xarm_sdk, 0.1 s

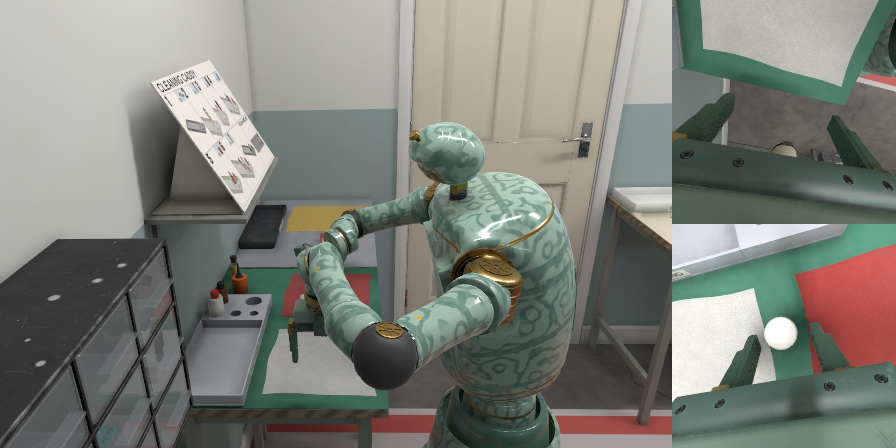R 494 -99 54, 42 -2 -91, -1 -100 1, 58. L 434 208 125, 0 -1 -100, -100 -1 0, 110. Base. Camera 362 1092 788, 4 -92 -39, -100 -4 -3
right.set_servo_cartesian([493.6, -99.3, 54.0, 179.1, -24.8, 0.0])
right.set_gripper_position(449)
left.set_servo_cartesian([433.5, 207.8, 124.9, 179.8, -0.3, -89.5])
left.set_gripper_position(850)
base.move(0.0, 0.0, 0.0)

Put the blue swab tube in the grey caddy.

right.set_servo_cartesian([510.4, -101.7, 45.4, 179.1, -24.9, 0.0])
left.set_servo_cartesian([433.5, 207.7, 125.0, 179.8, -0.3, -89.5])
base.move(-0.1, 0.0, 0.0)
